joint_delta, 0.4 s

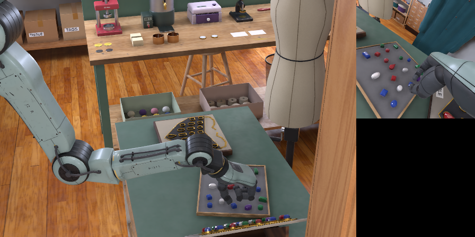R joints 28 16 89 19 -71 -19, 641 -193 43, 2 12 -99, 99 -12 1, 4, tips 20 38 147, 22 70 148, 8 52 88, -13 48 78. Torso joints 766. Camera 53 -1232 993, 32 81 -49, 92 -39 -3

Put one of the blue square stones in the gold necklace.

R500496474503530489511t499495502i499510502m500500502r500500502
